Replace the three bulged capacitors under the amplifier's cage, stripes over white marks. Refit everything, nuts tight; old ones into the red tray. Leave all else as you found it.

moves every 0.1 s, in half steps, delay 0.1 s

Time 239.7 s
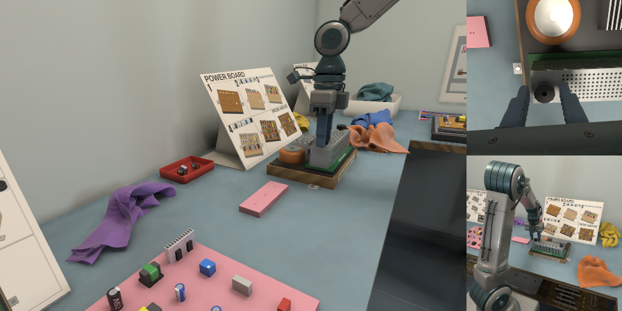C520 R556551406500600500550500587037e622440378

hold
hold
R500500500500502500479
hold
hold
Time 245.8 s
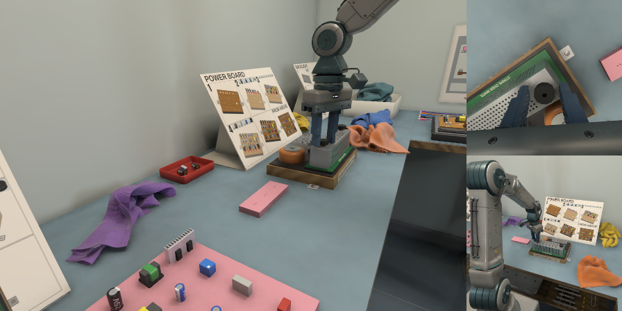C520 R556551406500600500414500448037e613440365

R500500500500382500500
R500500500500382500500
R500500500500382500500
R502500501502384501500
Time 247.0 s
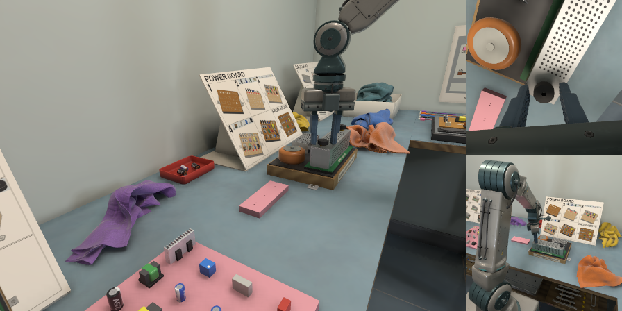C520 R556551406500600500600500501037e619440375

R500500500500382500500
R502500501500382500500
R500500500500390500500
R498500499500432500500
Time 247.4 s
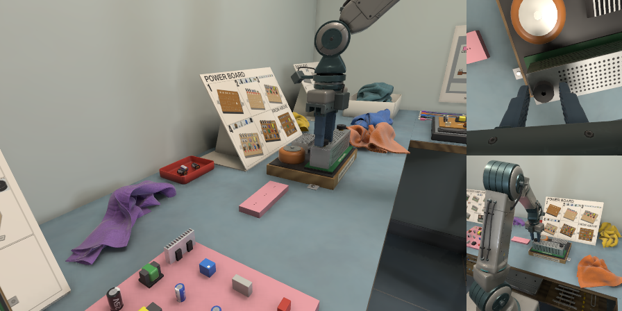C520 R556551406500600500564500577037e621440378

R500500500500476500500
hold
hold
R500500500500500500479
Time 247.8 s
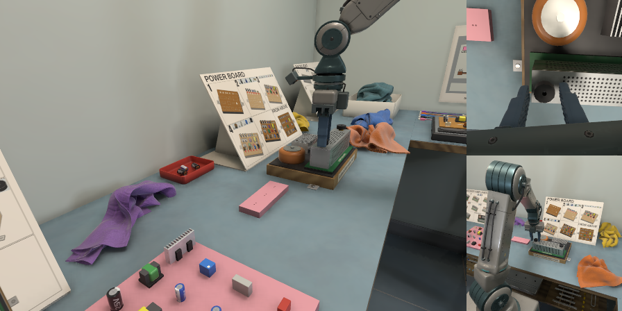C520 R556551406500600500547500588037e622440379

hold
hold
hold
R500500500500508500500
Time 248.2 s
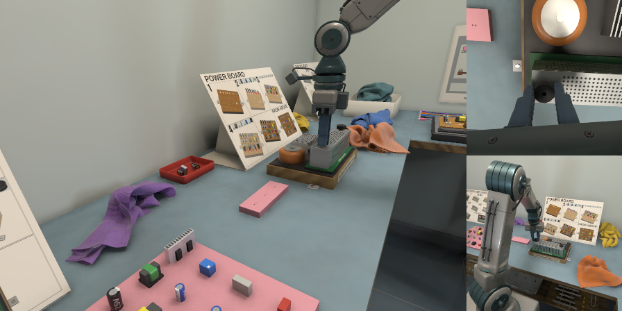C520 R556551406500600500547500588024e622440379

R500500500500546500500
R500500500500588500500
R500500500500610500500
R500500500500614500500
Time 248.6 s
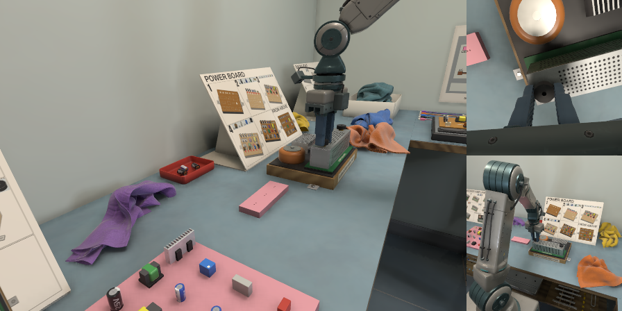C520 R556551406500600500580500561024e621440378

R500500500500612500500
R500500500500612500500
R502500501500612500500
R502500501500614500500
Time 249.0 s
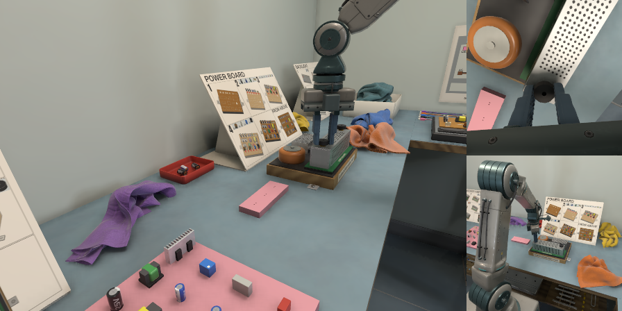C520 R556551406500600500598500482024e619440374

R502500501500614500500
R502500501500614500500
R502500501500612500500
R503500499500612500500
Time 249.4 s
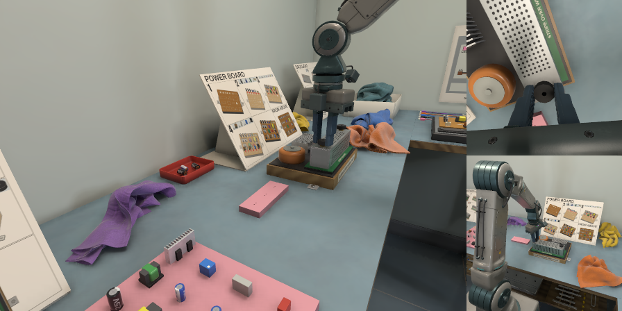C520 R556551406500600500552500415024e617440371

R503500499500614500500
R503500499500614500500
R503500499498612499500
R503500499498612499500
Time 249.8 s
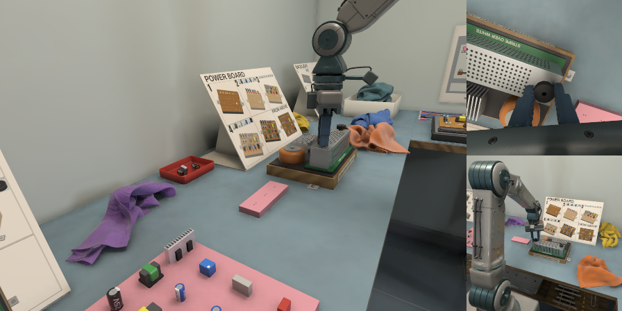C520 R556551407500600501471501404024e615439368

R503500499498614499500
R503500499500614500500
R503500499500612500500
R501500498500612500500
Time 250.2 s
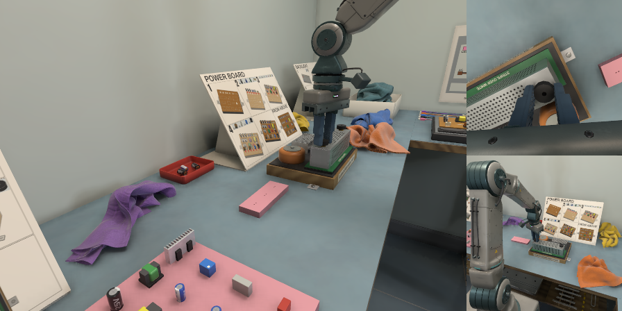C520 R556551407500600500410500457024e613440365

R501500498499614502500
R501500498499614502500
R501500498499612502500
R501500498500612500500
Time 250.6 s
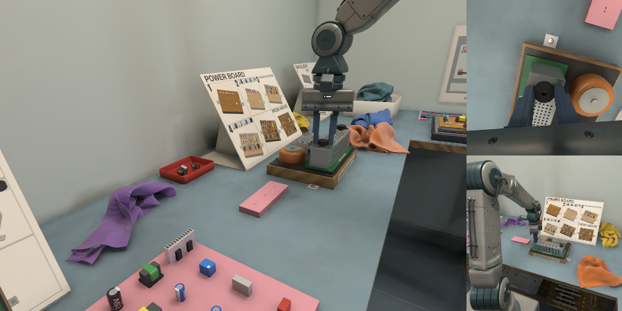C520 R556551407500600500408500538024e611440362

R501500498500614500500
R501500498498614499500
R501500498500612500500
R501500498500610500500
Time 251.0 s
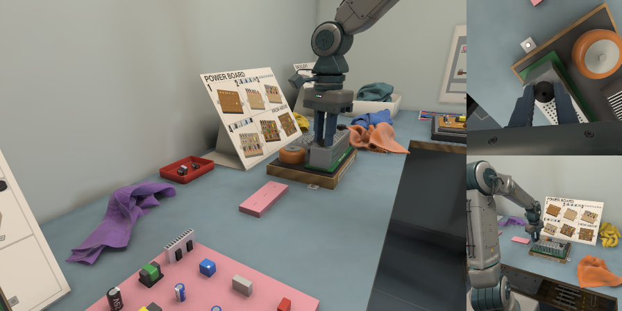C520 R556551407500600500467500594024e609440358

R500500500500602500500
R500500500500588500500
R500500500500562500500
R500500500500536500500
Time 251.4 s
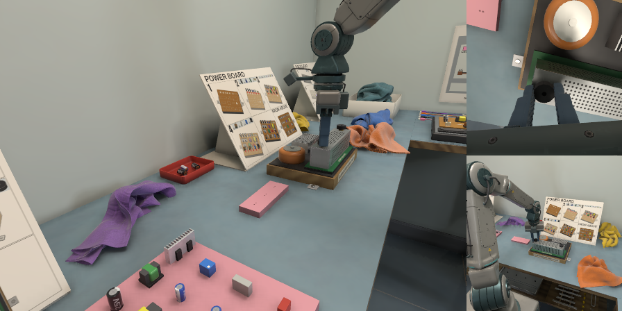C520 R556551406500600500534500594024e606441355

R500500500500524500500
R500500500500520500500
R500500500500520500500
R500500500500498500500
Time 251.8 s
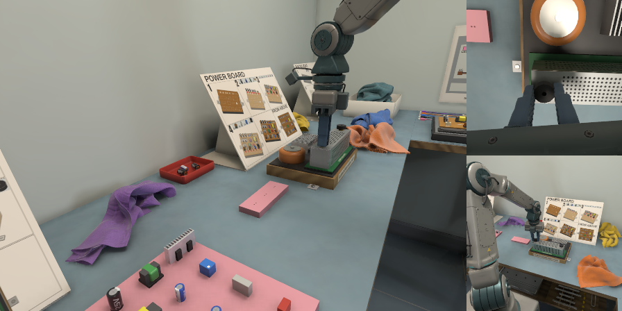C520 R556551406500600500550500587024e605442353

hold
hold
hold
hold
R500500500500500500514
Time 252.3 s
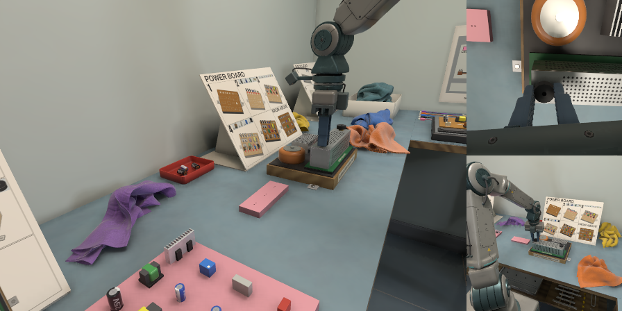C520 R556551406500600500547500588023e605442353

R500500500500500500513
hold
hold
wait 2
R500476500
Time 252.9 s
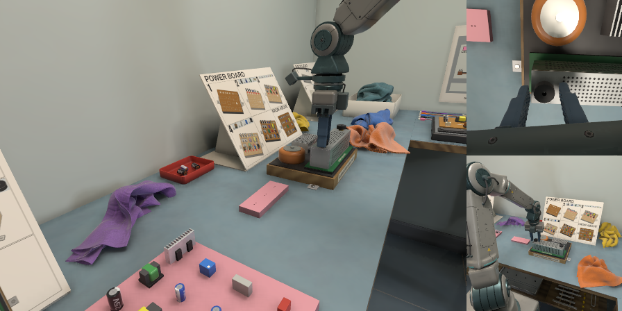C520 R556551406500600500547500588036e605442353

R502452501499494502500
R503432502499464502500
R509428505500430500500
R514438511501406498500
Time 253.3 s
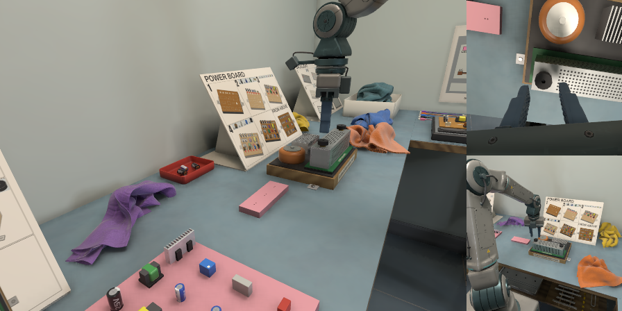C520 R557540407500600500531500595036e611439353

R521452515501396498500
R524466522500394500500
R529474525500392500500
R535482526500392500500
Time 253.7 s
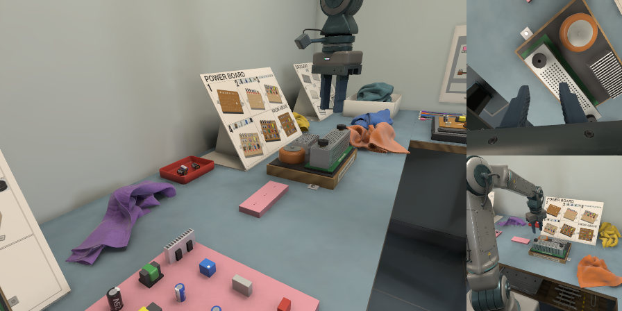C520 R561530410500600500457500590036e620436356

R537490527500392500500
R538496530501392498500
R538498530501392498524
R538500530500392500500
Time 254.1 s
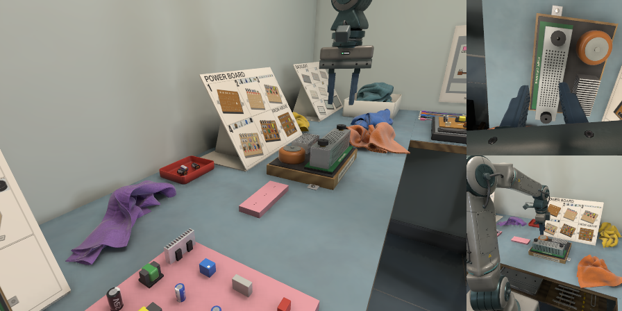C520 R569528416500600500405500532036e625435358

R540500531500394500500
R545500534501398498500
R547500538501406498500
R543500533500436500500
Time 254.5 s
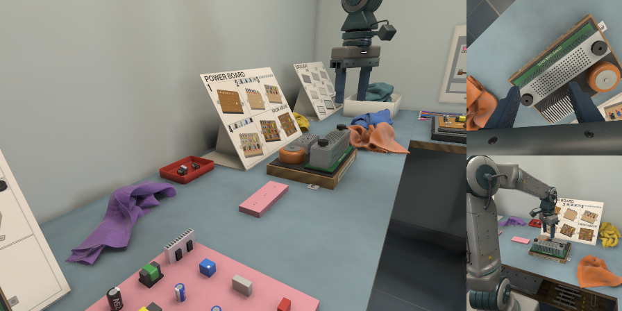C520 R578528423500600500410500457060e629434361

R533500527500468500500
R518500513501488498500
R506500506
R500500500
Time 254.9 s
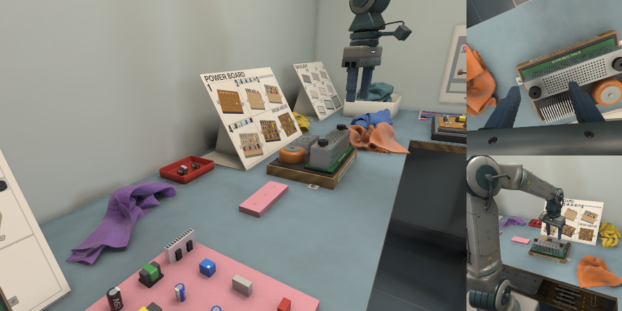C520 R584528428500600500422500437060e630434362

hold
hold
hold
hold
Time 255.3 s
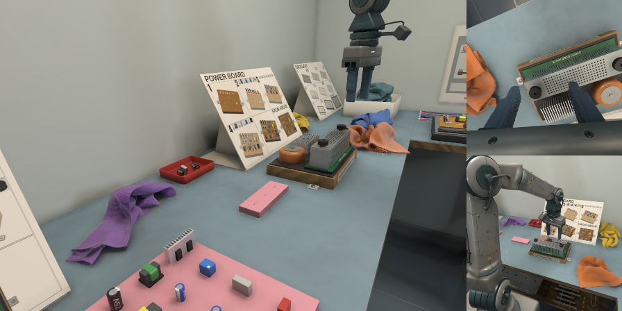C520 R584528428500600500422500438060e630434362

hold
hold
hold
hold
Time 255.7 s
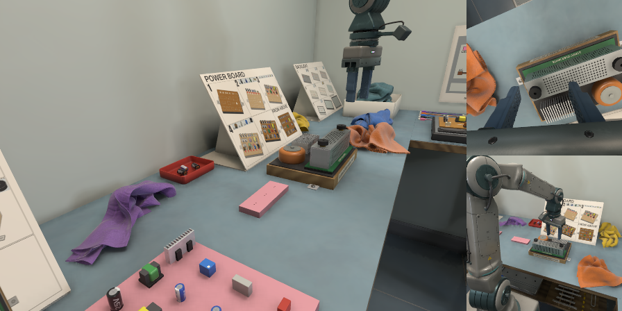C520 R584528428500600500422500438060e630434362

done
